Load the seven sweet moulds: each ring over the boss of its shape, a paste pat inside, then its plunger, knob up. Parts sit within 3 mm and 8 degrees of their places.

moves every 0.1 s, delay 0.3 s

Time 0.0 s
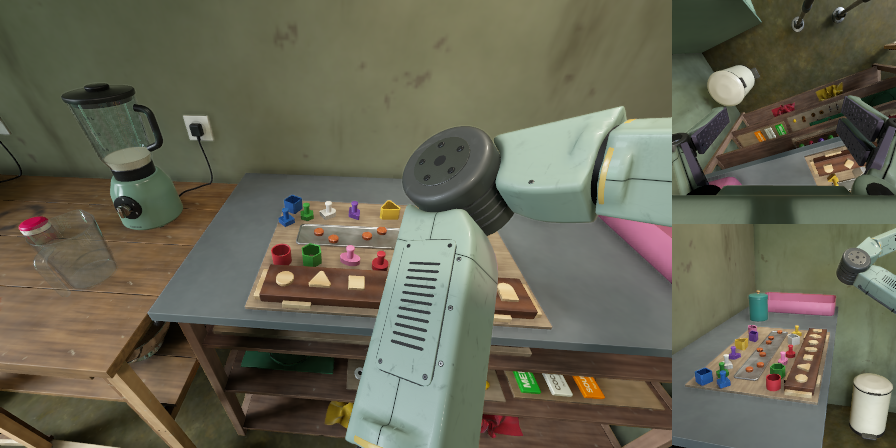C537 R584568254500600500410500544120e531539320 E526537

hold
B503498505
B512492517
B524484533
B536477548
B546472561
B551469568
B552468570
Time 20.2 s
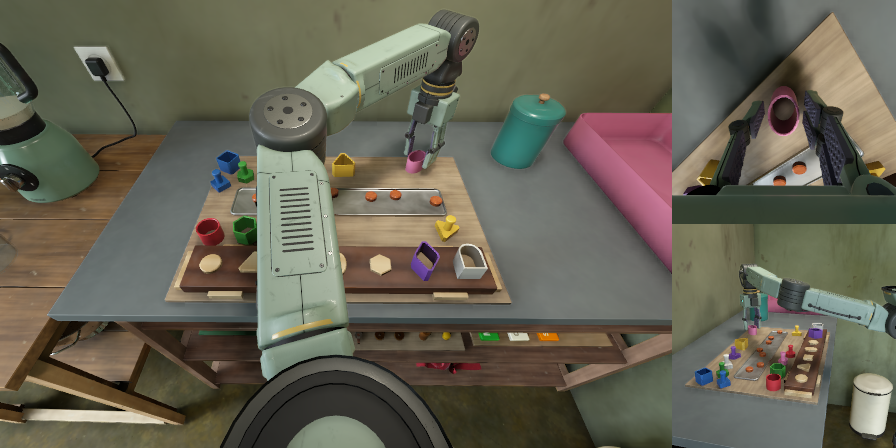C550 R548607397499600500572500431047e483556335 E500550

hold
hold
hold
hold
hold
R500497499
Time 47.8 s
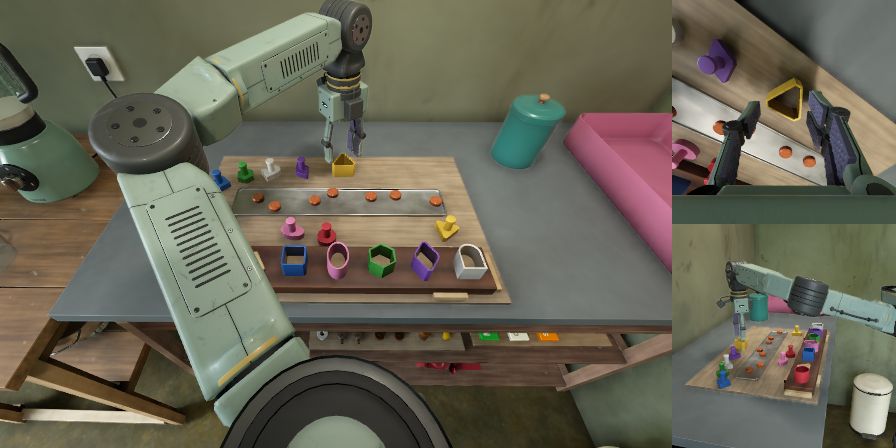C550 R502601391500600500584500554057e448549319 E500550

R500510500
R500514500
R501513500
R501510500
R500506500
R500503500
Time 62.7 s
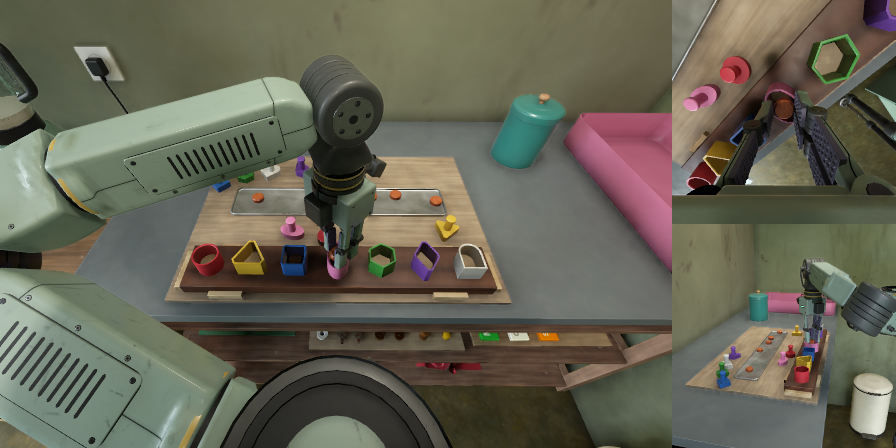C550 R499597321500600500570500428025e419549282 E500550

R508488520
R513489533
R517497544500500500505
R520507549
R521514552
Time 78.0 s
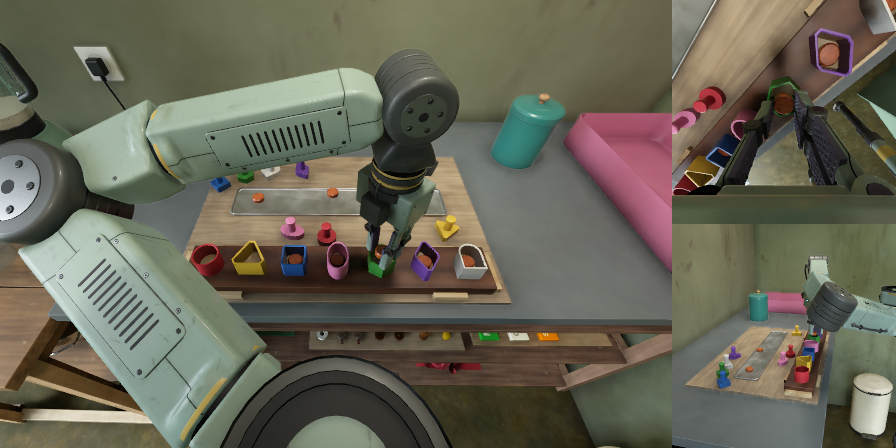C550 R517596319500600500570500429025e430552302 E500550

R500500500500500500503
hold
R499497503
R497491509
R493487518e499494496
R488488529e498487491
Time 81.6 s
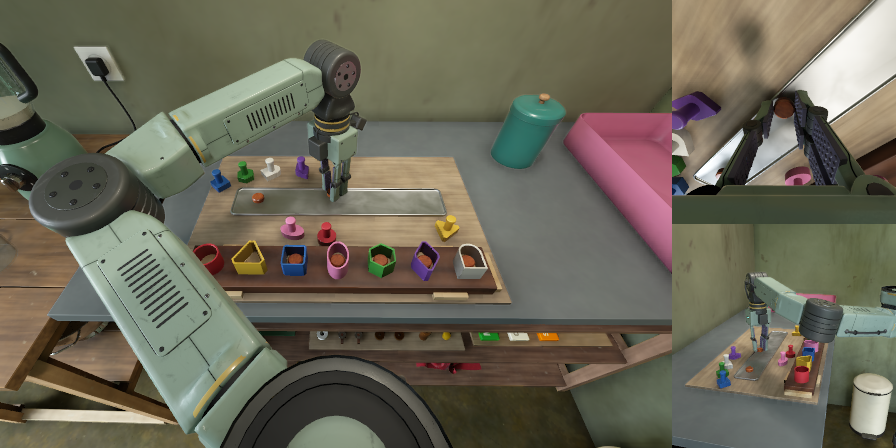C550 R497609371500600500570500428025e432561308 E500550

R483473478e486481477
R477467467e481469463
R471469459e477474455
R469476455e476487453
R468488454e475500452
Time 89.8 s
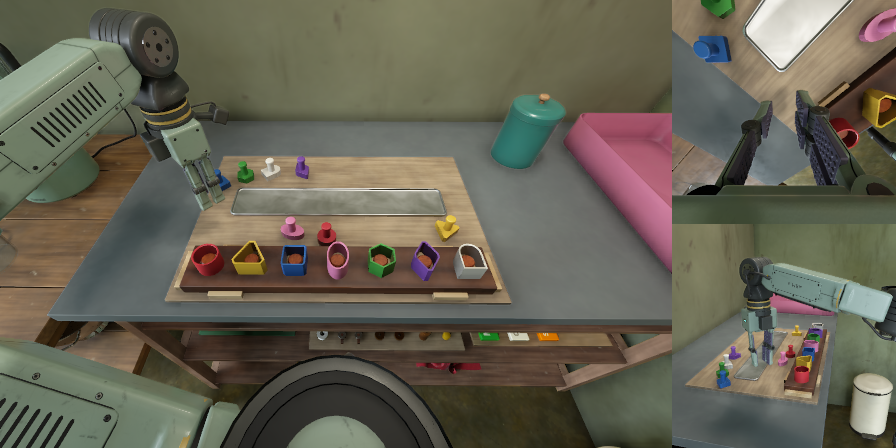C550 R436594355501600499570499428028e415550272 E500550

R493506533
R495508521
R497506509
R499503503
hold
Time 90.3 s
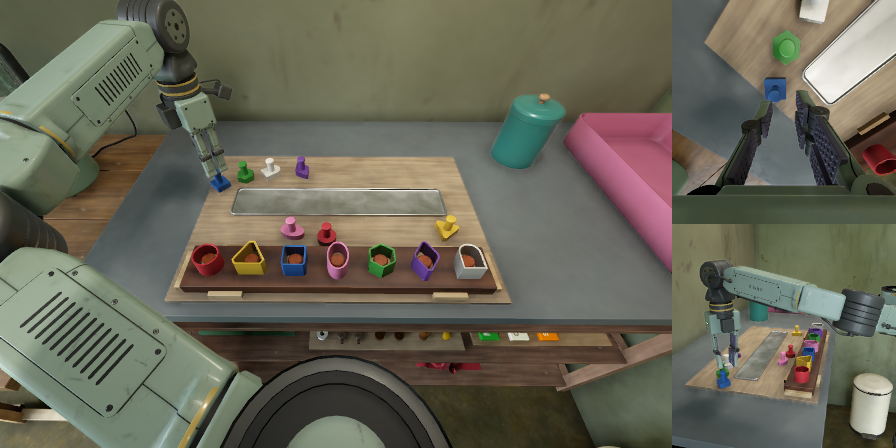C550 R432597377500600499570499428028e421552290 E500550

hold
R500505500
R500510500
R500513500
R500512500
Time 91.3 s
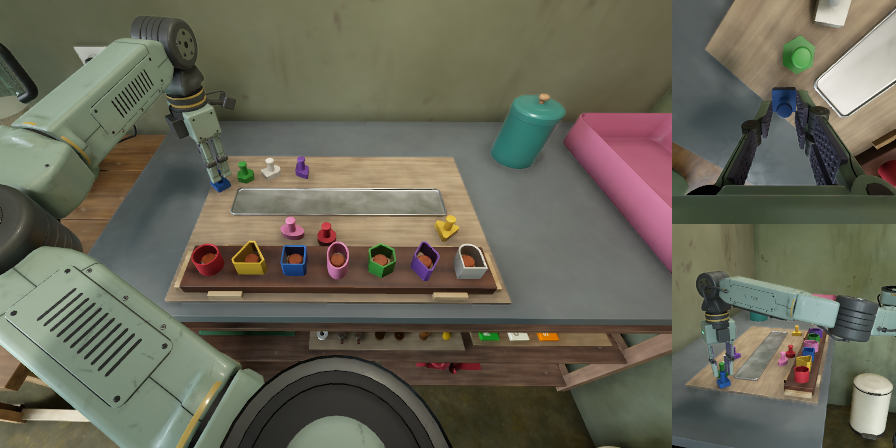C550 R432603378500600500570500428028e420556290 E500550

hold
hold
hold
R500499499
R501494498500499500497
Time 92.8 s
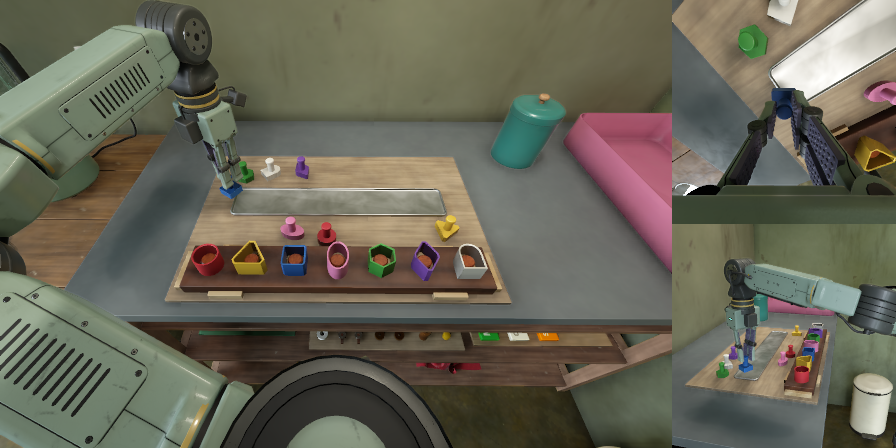C550 R447594360499600501585501447017e417547274 E500550

R535489459499484499500
R536488458499483499500e499496485
R535489459499484499500e498500488
R533493462499485499500e500497489
R530497466499486500500e498502495
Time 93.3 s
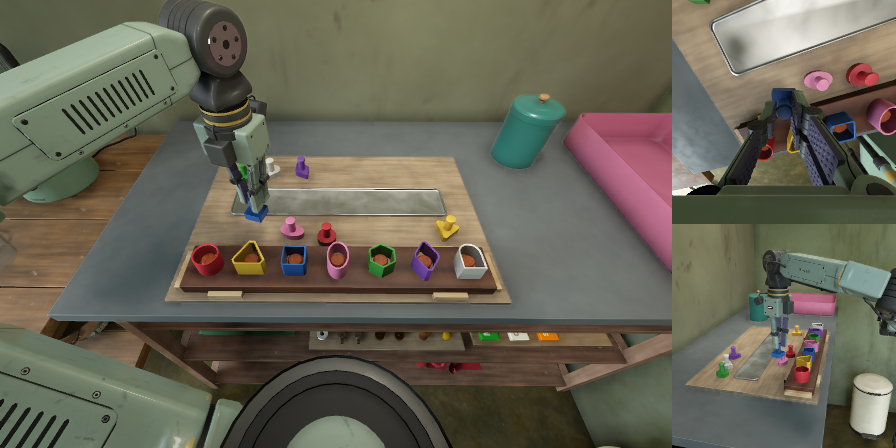C550 R463589341499600501596501471017e417540264 E500550

R522503475499490500500e496508500
R514508484499494499500
R506506493499497499500
R502502498
hold
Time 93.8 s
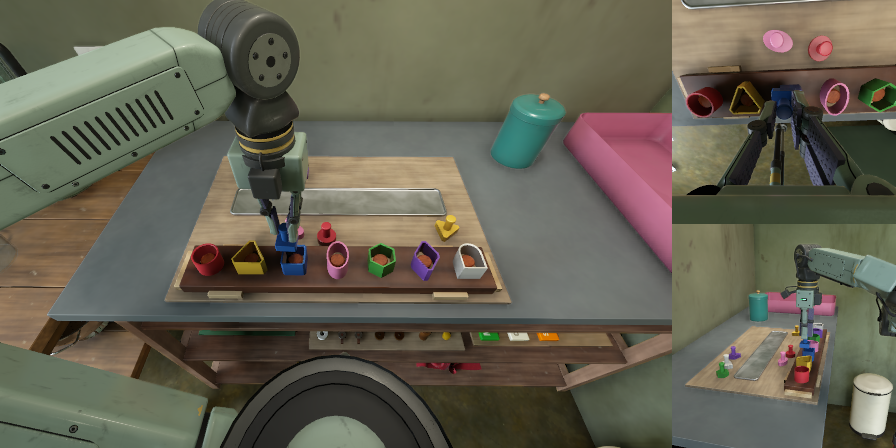C550 R479586323499600501600501495017e416540260 E500550

hold
R500504500
R500508500500501500500
R500511500
R500511500
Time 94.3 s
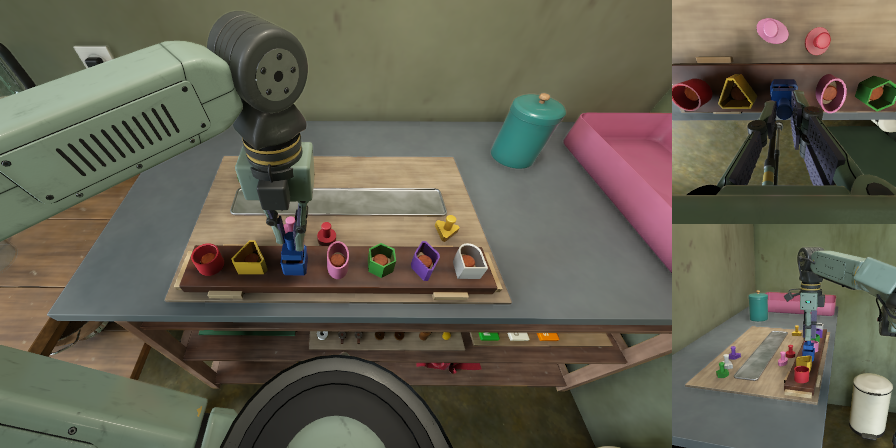C550 R480589321500600500600500498017e416541260 E500550

R500508500
R500505500
hold
hold
hold
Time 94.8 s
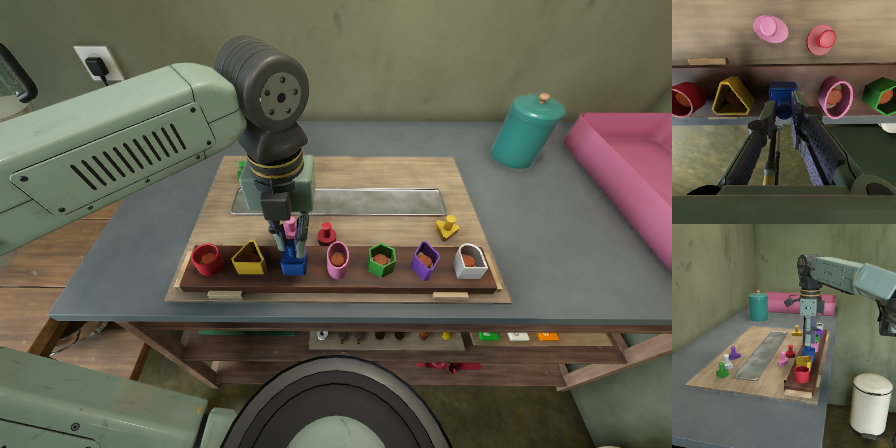C550 R480593321500600500600500497017e415543260 E500550

R500500500500500500509
hold
hold
hold
hold
hold
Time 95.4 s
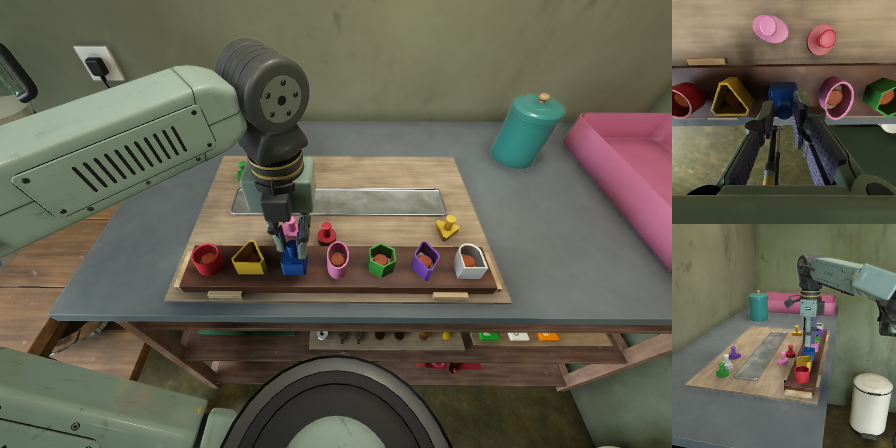C550 R481593321500600500600500497027e415543260 E500550

R500496500
R500488500
R500482503
R499479508
R497485518
R494496529500499500500
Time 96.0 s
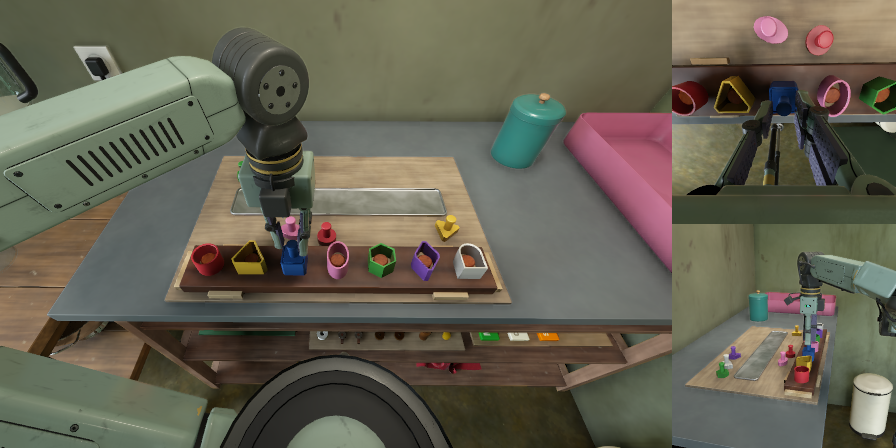C550 R480589321500600500600500497027e416541260 E500550

R493511537
R493523540
R494528534
R496526523501499500500
R498518513
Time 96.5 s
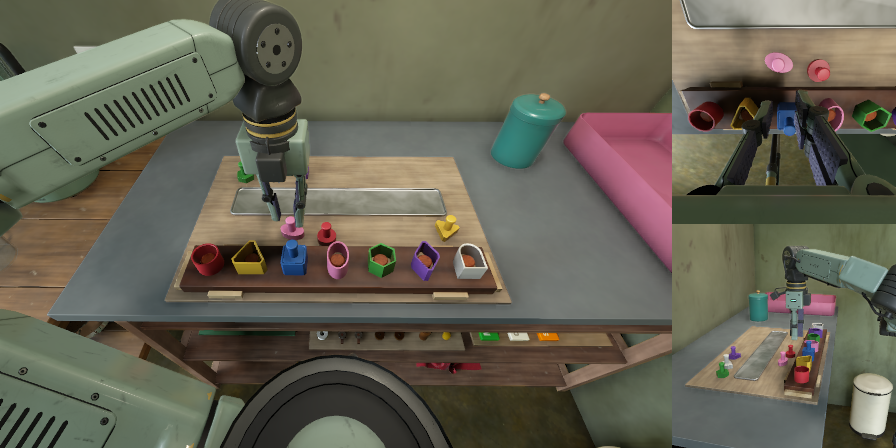C550 R478590336500600499600500498027e418541270 E500550

R499508505
hold
hold
hold
R501505500
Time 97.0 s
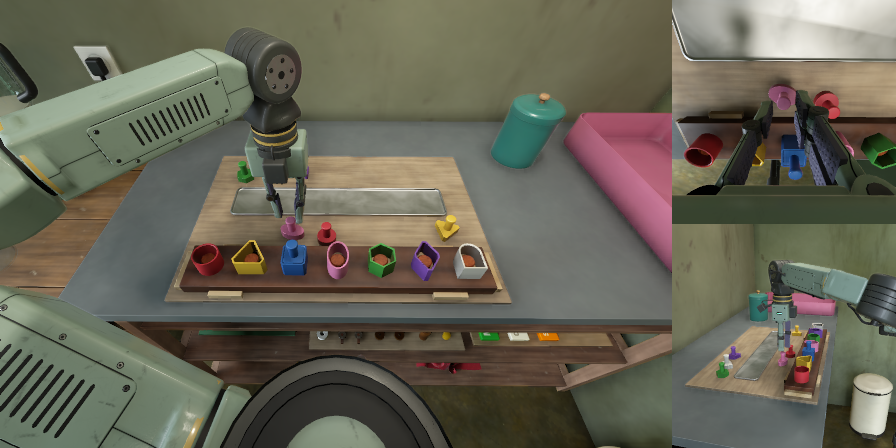C550 R477597343500600500600500499027e418544275 E500550

R501510500
R500513500
R500513500
R500510500
R500506500500500500489
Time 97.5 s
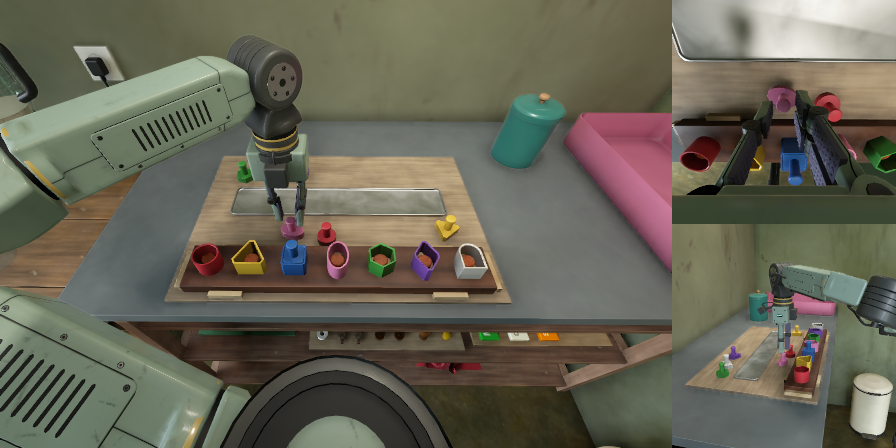C550 R477601343500600500600500499027e417545275 E500550

hold
hold
hold
R500499499500501500497
R502492497500504500500
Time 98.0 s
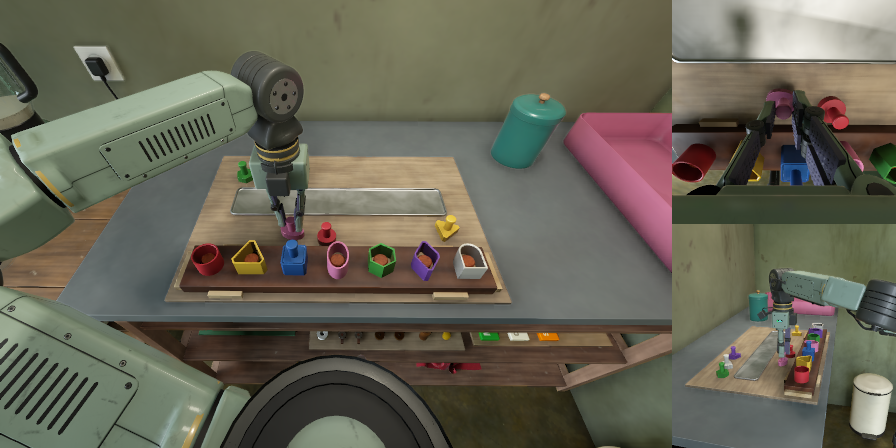C550 R477604343500600500600500499018e417547275 E500550

R506483495500509500500
R511472490500517500500
R515466486500525500500
R518467482500531500500
R521473480500534500500
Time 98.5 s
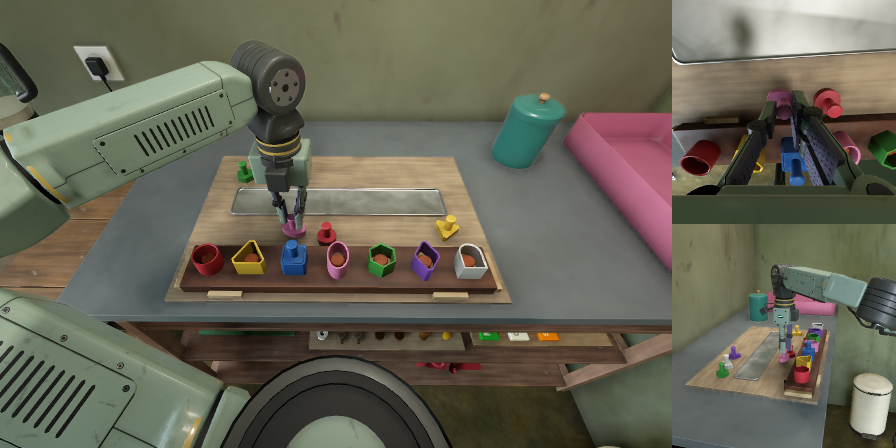C550 R479597341500600500599500486017e417545275 E500550

R521485480499535500500
R521494480499535500500
R521500480499535500500
R521500480500535500500e502506511
R520501481500532500500e503497506
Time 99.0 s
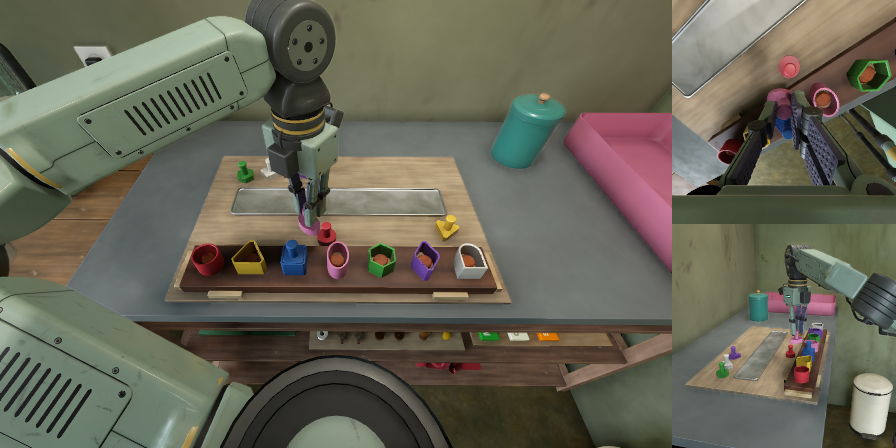C550 R489586331500600500575500433017e418546278 E500550

R518502483499529500500e503498507
R513504487499522500500
R508506493499514499500
R504505496
R501502499
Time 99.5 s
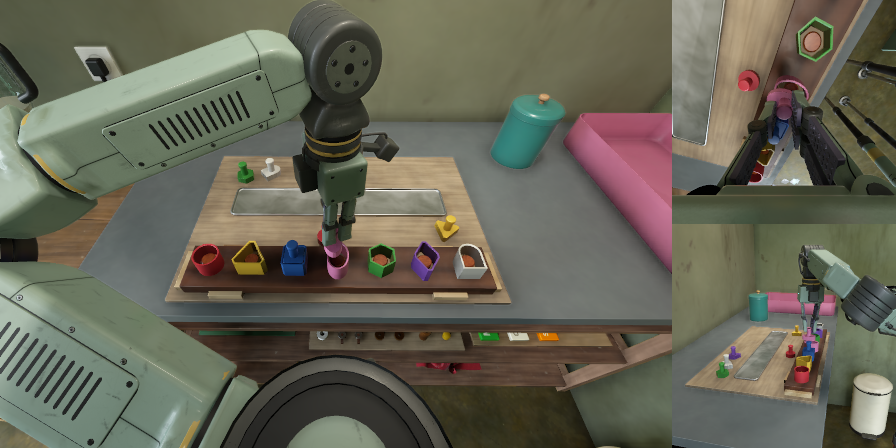C550 R498587322499600500530501405017e420547283 E500550

R500500500500500500500
hold
R500501500
R500504500500499500500
R500508499
R499510499500499500500
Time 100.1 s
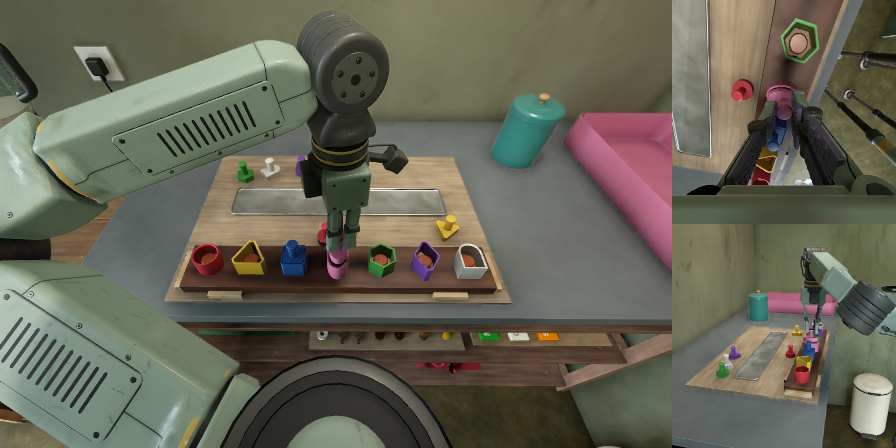C550 R499588321500600500524500403017e420549284 E500550

R499510500
R500508500
R501505500
hold
hold
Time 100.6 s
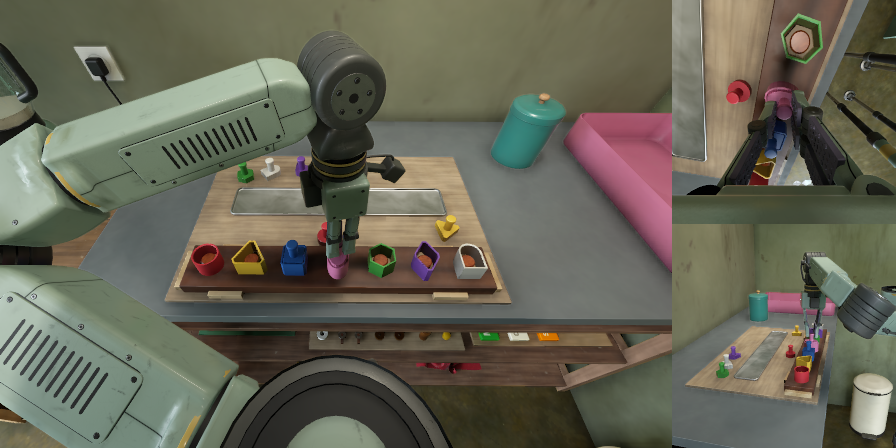C550 R499593321500600500526500403017e419551284 E500550

hold
R499500500500500500509
hold
R500500500
hold
R500496500
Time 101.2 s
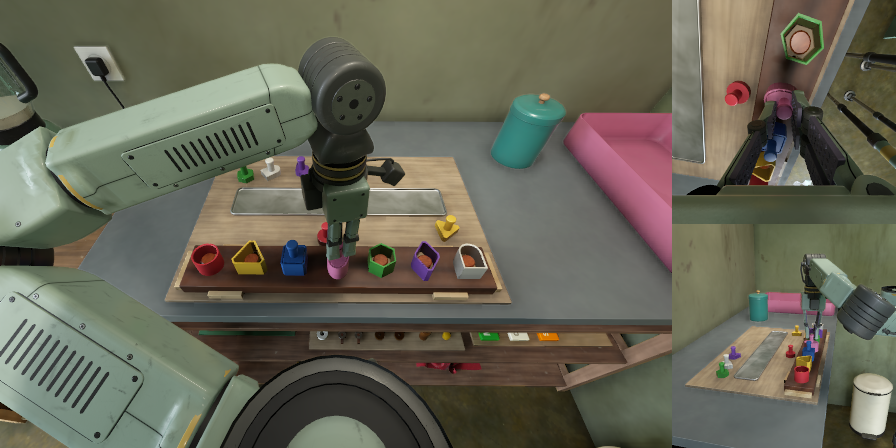C550 R499593321500600500526500403023e419551284 E500550

R500489500
R499482505
R497480512
R493486524
R489497538e505499510
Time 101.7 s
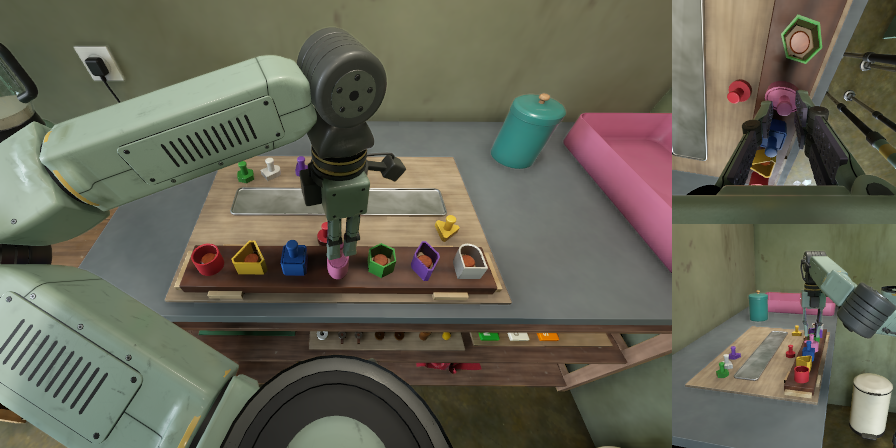C550 R499589321500600500525500403026e419549284 E500550

R488511541e505493505
R490523532e503496502
R494527518501501501500e499504502
R498525508
R500518502
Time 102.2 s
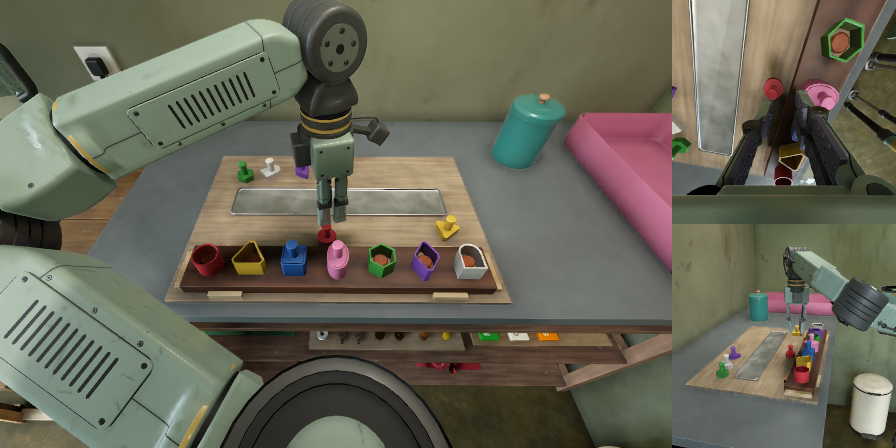C550 R494590337500600499526499403026e422547287 E500550

hold
hold
R500500500
hold
R500503500
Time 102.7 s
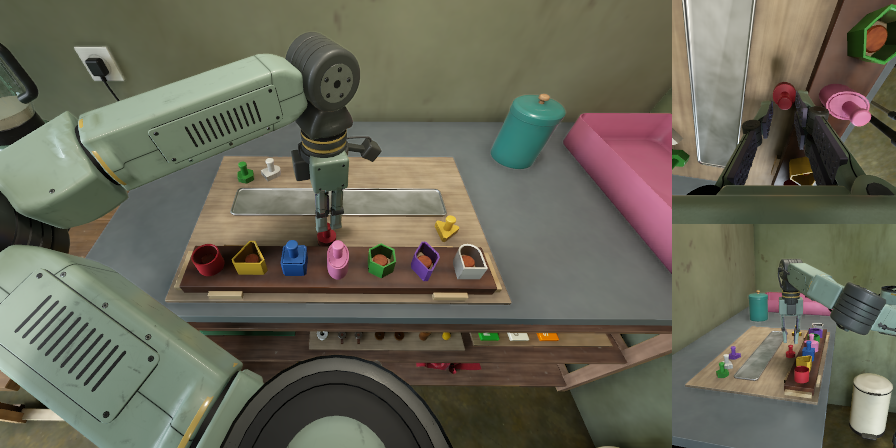C550 R494598339499600500525500403026e421550288 E500550

R500508500
R500512500
R500513500
R500511500
R500508500
R500504500
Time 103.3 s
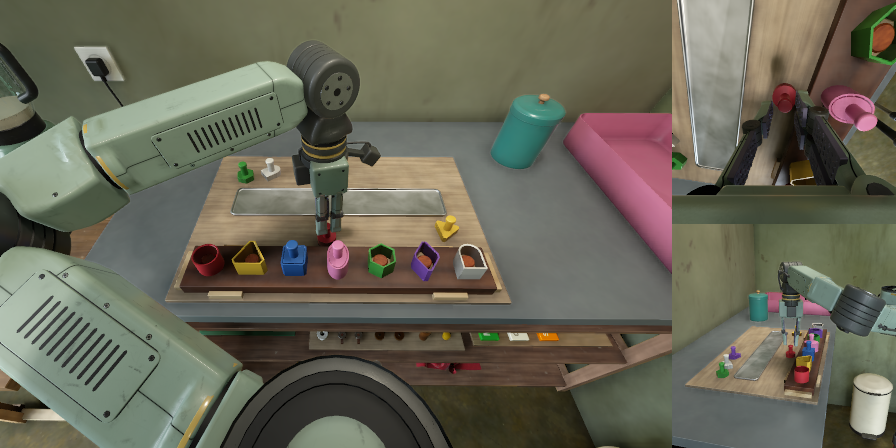C550 R494601339499600500525500403026e421552288 E500550

hold
hold
R500500500500500500489
hold
hold
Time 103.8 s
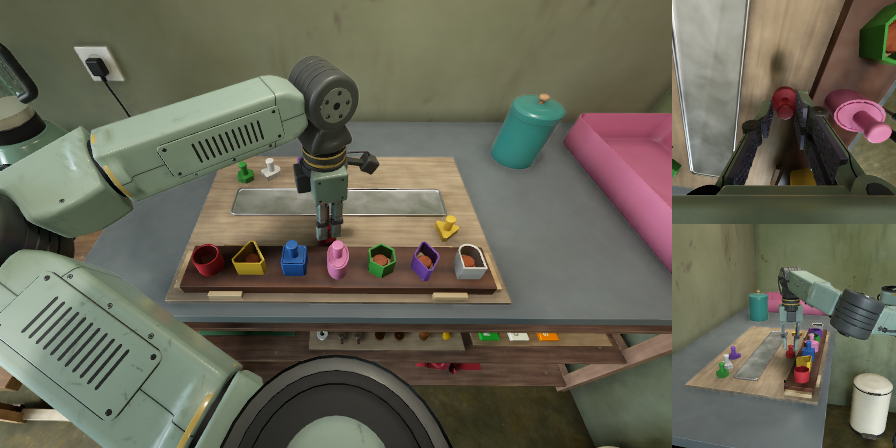C550 R494604339499600500525500403026e420553288 E500550

hold
R500496500
R500488500
R497477499500500500497
R492468497
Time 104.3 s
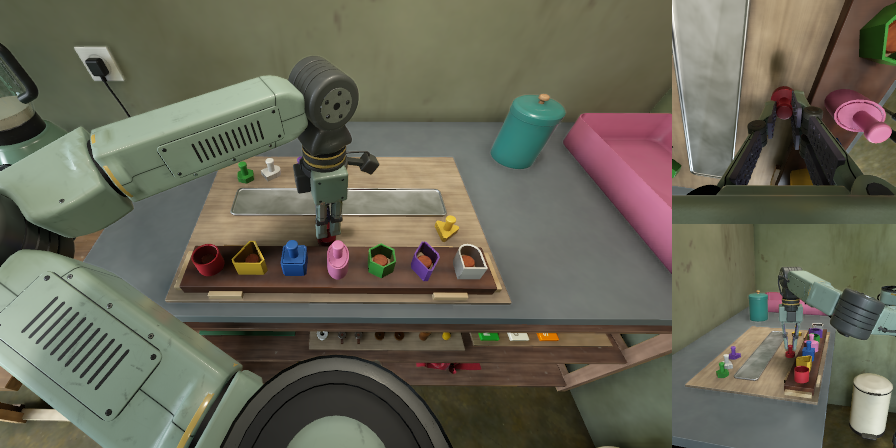C550 R494604339499600500525500403017e420553288 E500550

R482466493
R471469489
R462479487
R456489485e486495453
R454498484e487497450
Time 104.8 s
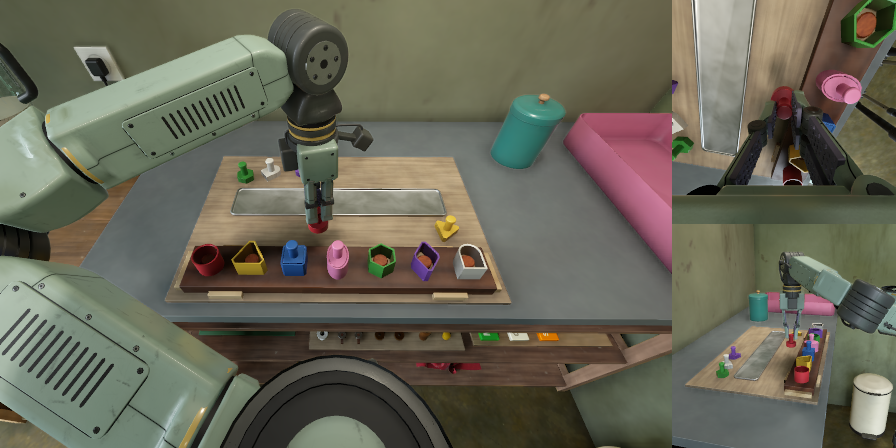C550 R487589337499600500525500403017e419548281 E500550

R453500482e489502452
R454500483500500500500e493500452
R454500484e496500455
R455500484e499498458
R459502485e502496462
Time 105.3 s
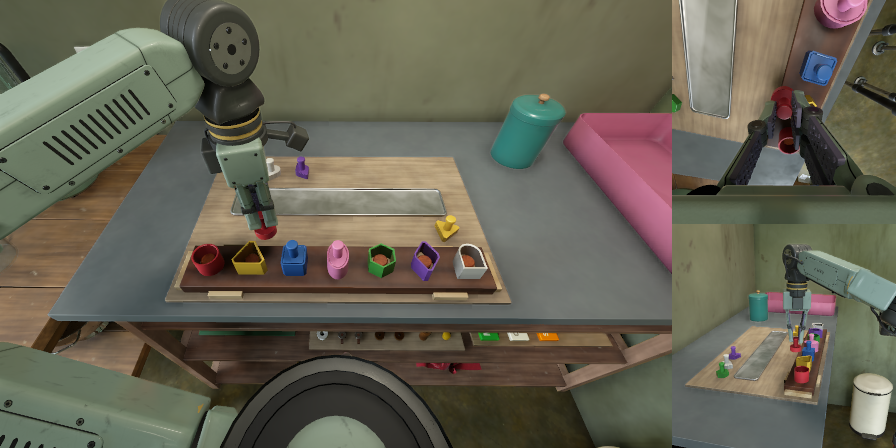C550 R464586328500600500525500403017e413548257 E500550

R467503488e503496470
R477505492
R487506496
R495504499
hold
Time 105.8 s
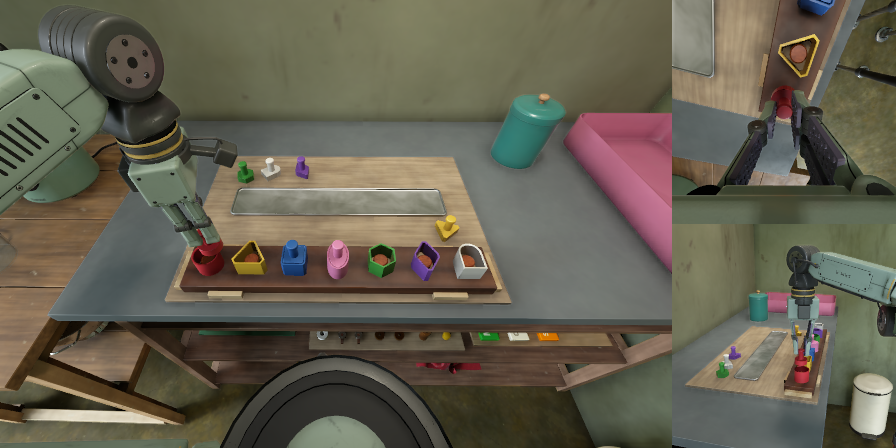C550 R444587322500600500525500403017e413548239 E500550

hold
R500504499
R500508498
R500510499
R500510500
R500508500
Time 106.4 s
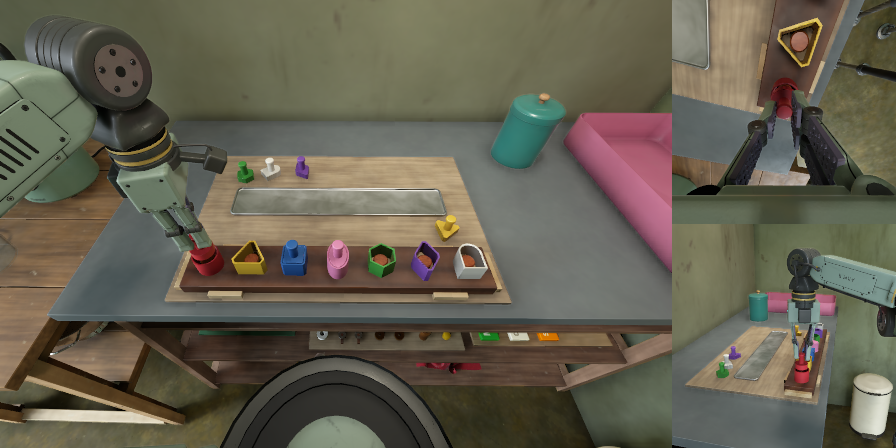C550 R443589321500600500525500403017e412549238 E500550

R500505500
hold
hold
hold
R500500500500500500509
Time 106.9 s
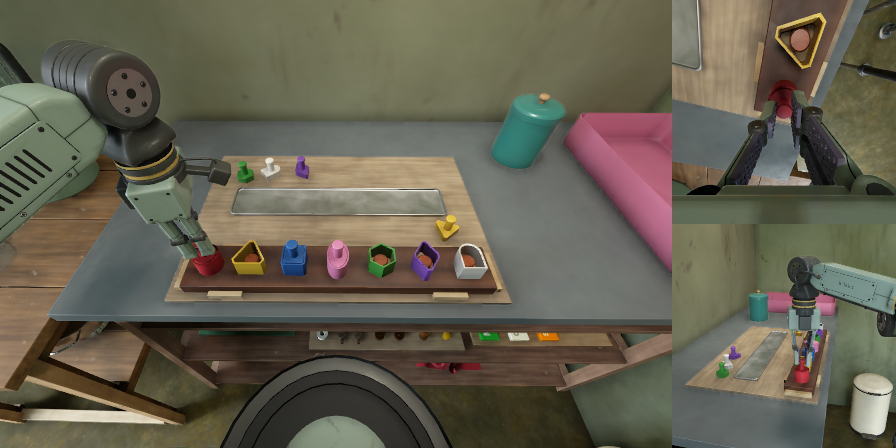C550 R443593321500600500525500403017e412551238 E500550

hold
hold
hold
R500495500
R500488500
R501482503
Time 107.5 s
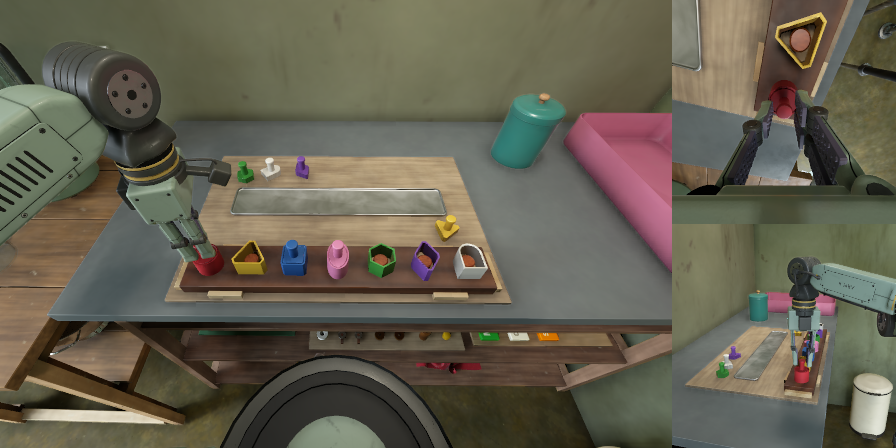C550 R443593321500600500525500403026e412551238 E500550

R502481509
R505486520
R509496533
R511505543
R512508549
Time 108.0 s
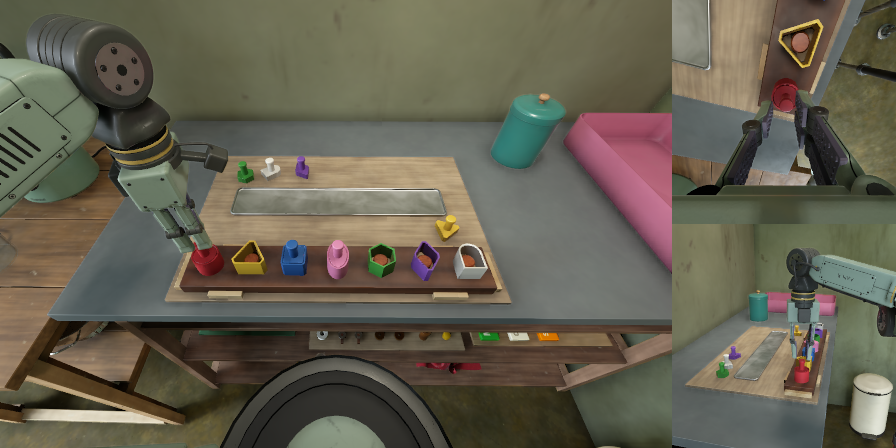C550 R444586323500600500525500403026e413547243 E500550

R513509551
R513509553
R513509553
R513509553
R513509552
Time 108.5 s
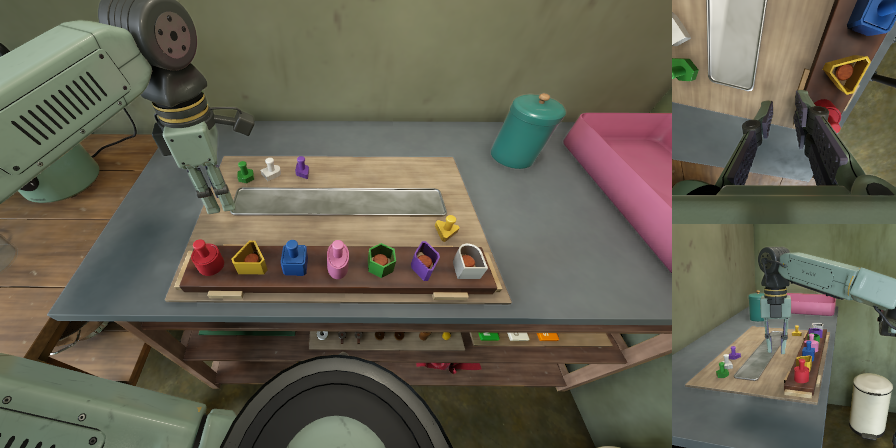C550 R450589346500600499525499403026e416545268 E500550

R513509553
R512509551
R511509547
R510510539
R507511528
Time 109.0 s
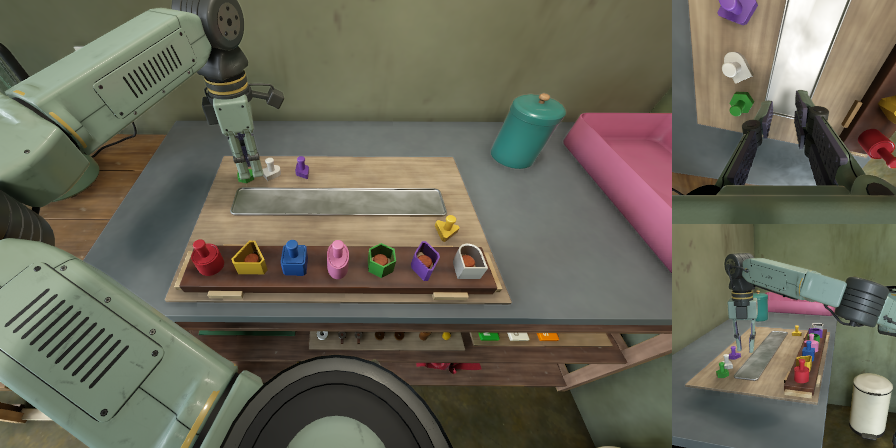C550 R456593374500600499525499403026e425547293 E500550

R503508515
R500504506
R500501501
hold
hold
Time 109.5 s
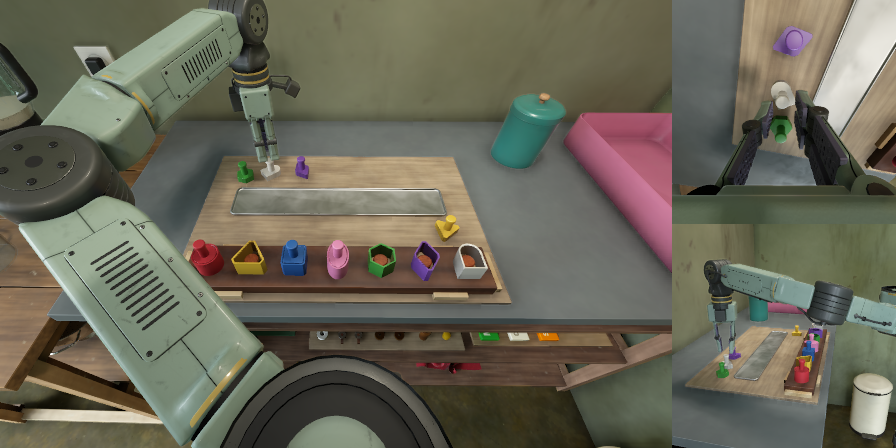C550 R460597389500600500525500403026e432550304 E500550

R500505500
R500510500
R500514500
R500513500
R500510500
